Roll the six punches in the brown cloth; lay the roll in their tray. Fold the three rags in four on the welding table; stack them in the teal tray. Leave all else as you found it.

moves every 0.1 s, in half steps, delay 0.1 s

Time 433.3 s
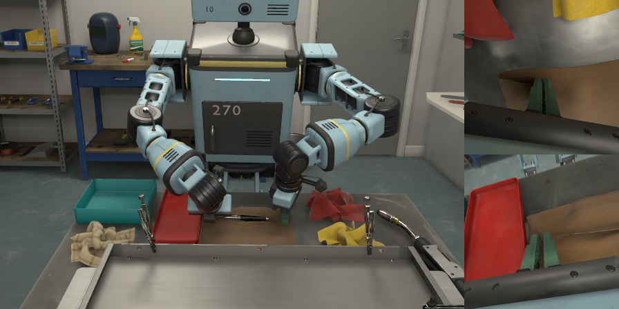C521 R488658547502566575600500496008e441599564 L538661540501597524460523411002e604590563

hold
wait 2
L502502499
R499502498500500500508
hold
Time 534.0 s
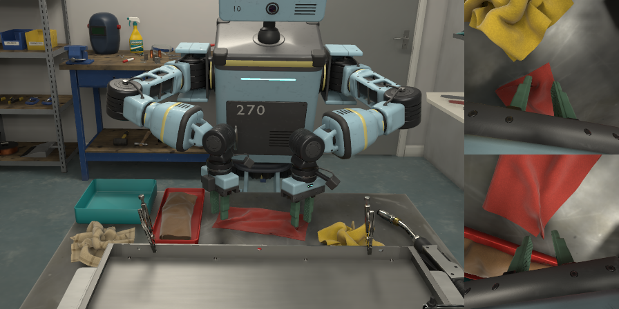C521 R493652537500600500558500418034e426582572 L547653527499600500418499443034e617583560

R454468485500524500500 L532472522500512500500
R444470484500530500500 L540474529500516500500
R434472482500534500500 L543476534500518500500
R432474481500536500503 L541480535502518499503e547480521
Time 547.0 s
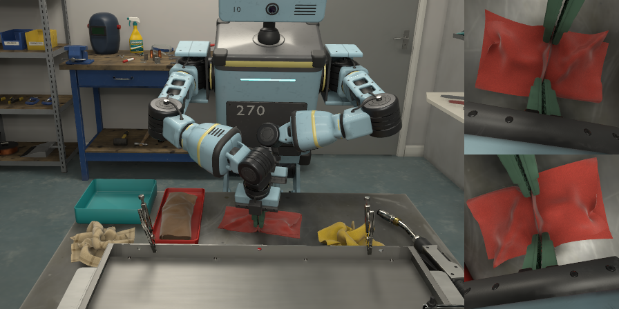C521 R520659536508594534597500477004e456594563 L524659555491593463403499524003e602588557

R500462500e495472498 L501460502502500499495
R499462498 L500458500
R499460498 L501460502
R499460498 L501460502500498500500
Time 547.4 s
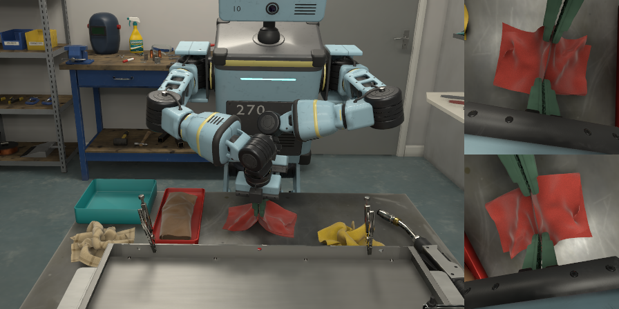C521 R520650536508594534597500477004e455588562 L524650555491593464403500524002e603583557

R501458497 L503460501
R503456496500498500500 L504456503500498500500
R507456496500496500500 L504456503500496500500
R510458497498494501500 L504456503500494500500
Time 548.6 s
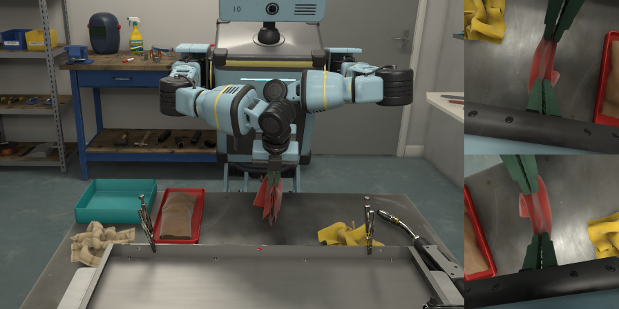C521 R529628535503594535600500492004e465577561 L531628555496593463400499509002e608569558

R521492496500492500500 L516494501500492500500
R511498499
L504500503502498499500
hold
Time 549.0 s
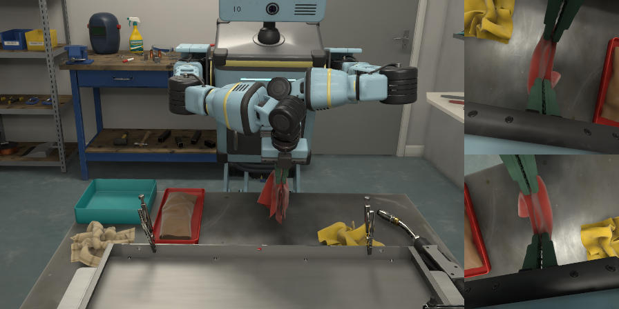C521 R533627535501594535600500497004e471576561 L534627555497593463400499504002e611568559

hold
hold
hold
hold
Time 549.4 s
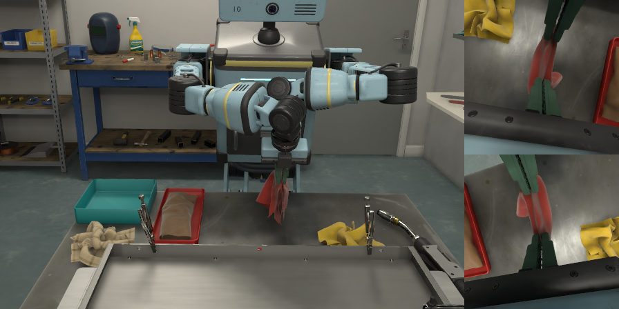C521 R533627535501594535600500497004e471576561 L534627555498593463400499504002e611568559

hold
hold
hold
hold
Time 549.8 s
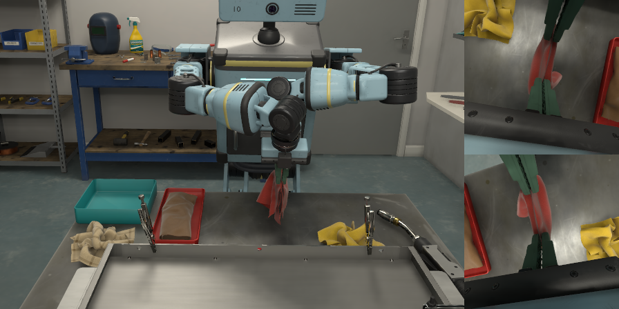C521 R533627535501594535600500497004e471576561 L534627555498593463400499504002e611568559

hold
hold
hold
hold
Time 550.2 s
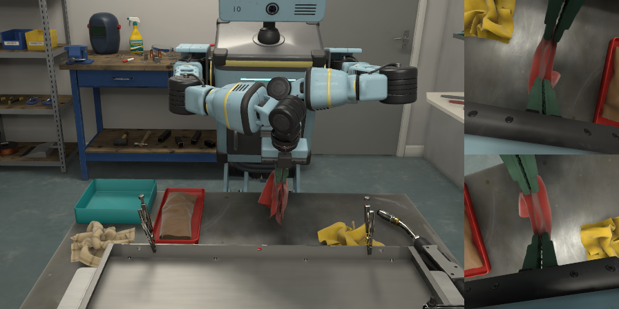C521 R533627535501594535600500497004e471576561 L534627555498593463400499504002e611568559

hold
hold
hold
Re500510500
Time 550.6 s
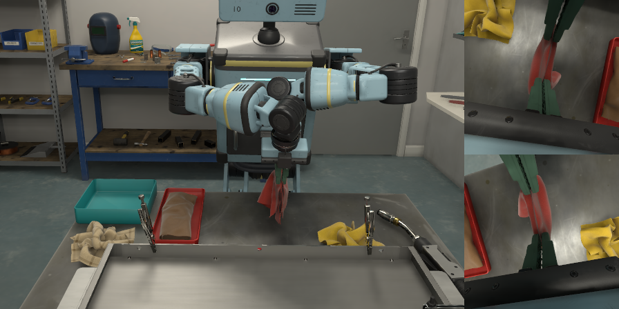C521 R533627535501594535600500497004e471576561 L534627555498593463400499504002e611568559

R501500497e500520500
R496502497e498524501 L496502500
R483502498e484516499 L483500502
R466500500 L466500504
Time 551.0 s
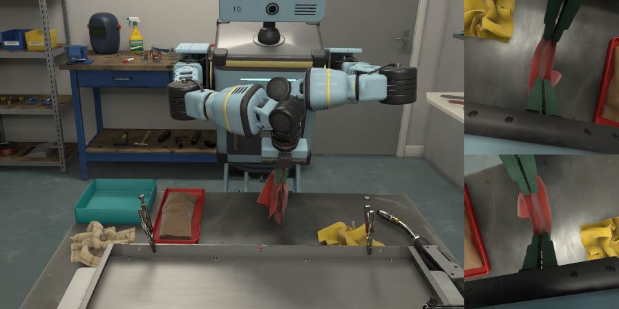C521 R533627535501594535600500497004e471580561 L534627555498593463400499504002e610568559

R454502502 L454502506
R446498501499500503500 L446498505499500503500
R443500503e448484504 L442500505
R438500503499500503500e445478506 L438500507502500504500
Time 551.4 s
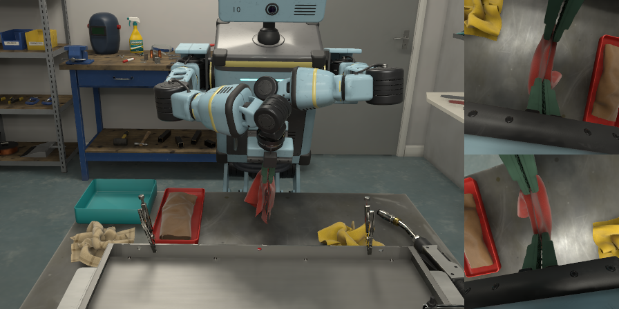C521 R523627535500594535600501497004e462580561 L524627556497593462400498504002e602568557

R437500504500500504500e446486508 L437500508502500504500
R437502504500500504500 L437500508500500504500
R439500504500500504500 L439500509501500506500
R443498503498500505500 L441498508501500506500
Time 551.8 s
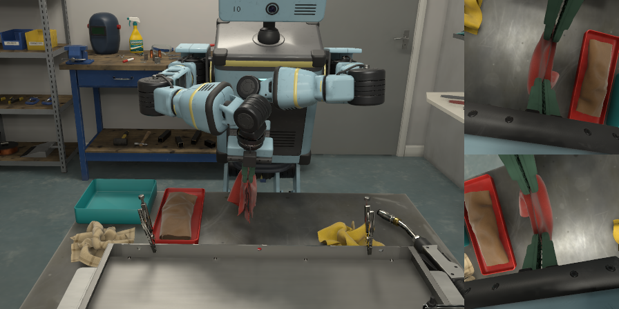C521 R508626537498594535600504496004e448577563 L509626557494593463400495504002e587569557

R447500503499500507500 L447500507501500506500
R453500504499500507500e471506508 L453500509499500507500
R461500502499500507500 L461500507499500507500
R470502502499500507500 L470500507502500508500
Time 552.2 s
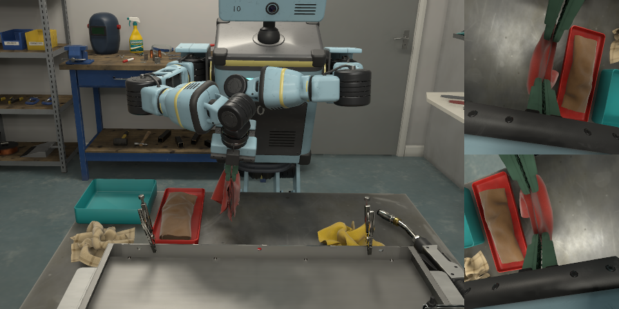C521 R499626538494594535600508496004e442578565 L500626559491592463400492504002e581569558

R483504502500500509500 L481504507502500508500
R495506503501498511500 L495508507501500511500
R512520501500498513500 L512520505500502513500
R527534500499500516500 L527534504501502515500
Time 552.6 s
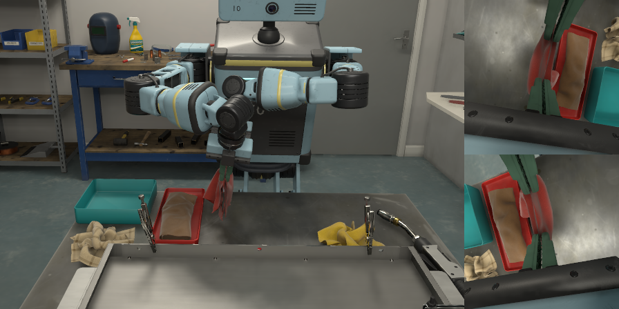C521 R496627539488593536599514497004e441578565 L497627559485592463401485504002e579571558

R537542501499500516500 L534542505502500517500
R538542500498500514500 L537544506502500517500
R538538503498500514500 L537540506502500512500
R535534502499500512500 L537536506501500511500
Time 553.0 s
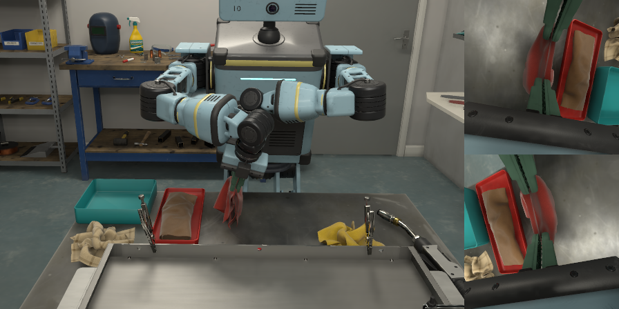C521 R504636539478591536597525497004e452581562 L505636560474589463404474504002e591578556

R537532501498500510500 L537534506501500511500
R538532503498500510500 L537534506501500511500
R538532503498498510500 L537534506502500508500
R538532503499498507500 L537534506502500508500
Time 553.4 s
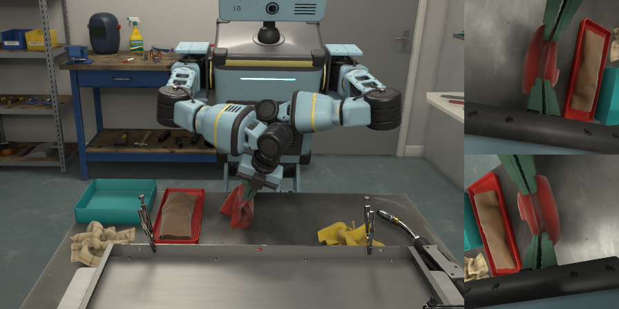C521 R512643540471589536594533497004e463584561 L513643560468587464406467504002e602584557

R538530503499500507500 L537532506500500509500
R538530503498500510500 L539534505501502511500
R538532503498500510500 L539532505501502511500
R538530503500500509500 L539532507502500508500
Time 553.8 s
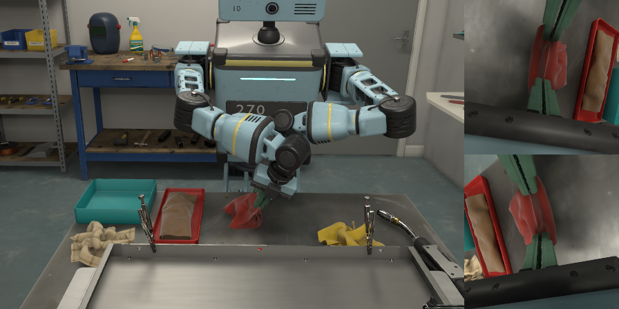C521 R520649541465586536592539497004e475588562 L521650561462585464408461504002e614590560

R536528504499500507500 L537528506501500506500
R533526503498498505500 L534528505501500506500
R533522503498498505500 L534526505501500506500
R534522505498500505500 L532524506501500506500
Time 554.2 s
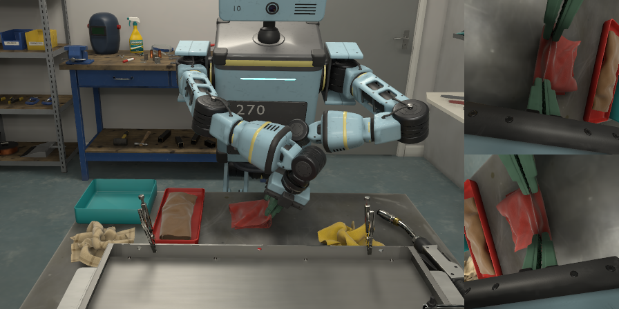C521 R528655541461584536590543497004e487592564 L529656562458583465410456503002e625595564

R529518503500500504500 L528518506500500504500
R521512501 L521512505e524502512
R509506500 L511506503e511498503
R502502499498500501500 L503502501e504498500
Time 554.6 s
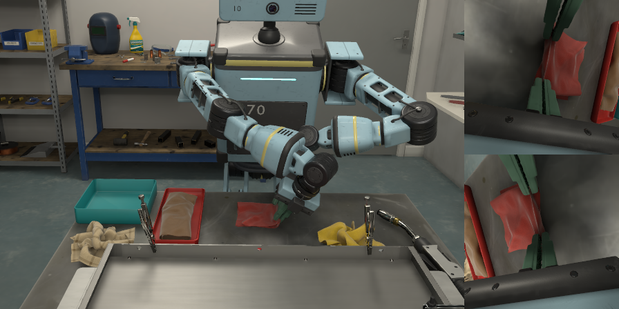C521 R533659542458583537589546497004e497595568 L534659563455582464412454504002e632597568

Le502500499
L500500500501500502500
hold
hold
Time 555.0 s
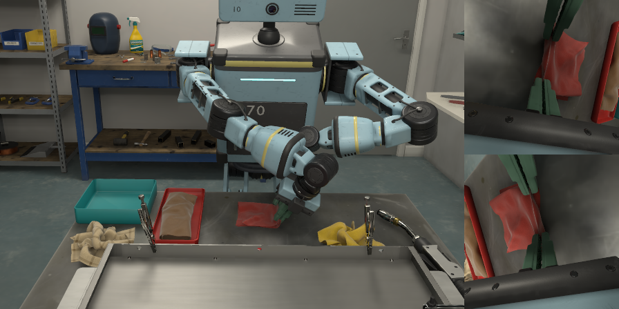C521 R534659542458583536589546497004e498595568 L534659563455582464412453503002e633597569

hold
R499500498500498500509 L500500500500500500510
R499500498500498500510 L500500500499500498507
R500498500499500498504 L500500500501500497500
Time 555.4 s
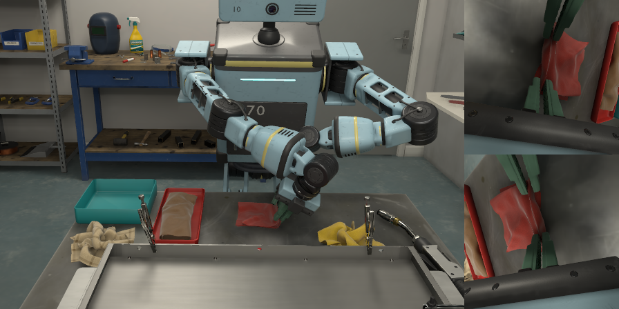C521 R533659542458583536589546497012e498595568 L534659563455582464412453503012e633597569

L499498498501500497507
R500498500501500497500 L501498497500500496500
R503498501500500496515 L502498499500500496513
R503498501499500494500 L503498501500500496500
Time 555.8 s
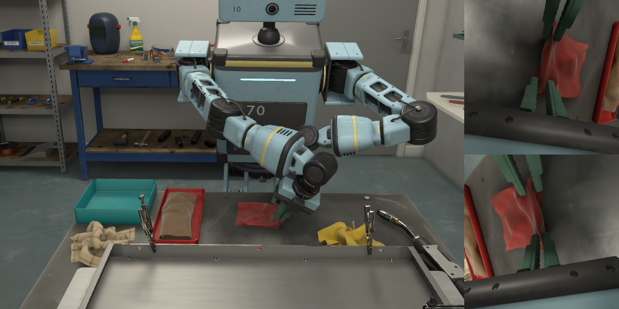C521 R533659542459584536590544497010e497595568 L534659562457583465411455504022e632597568

R502496499501500493514 L503496501499500494510
R504490500502500486500 L504488500499500485500
R509482500500500478507 L508480498499500476506
R509474500500500469500 L506472499500500470500
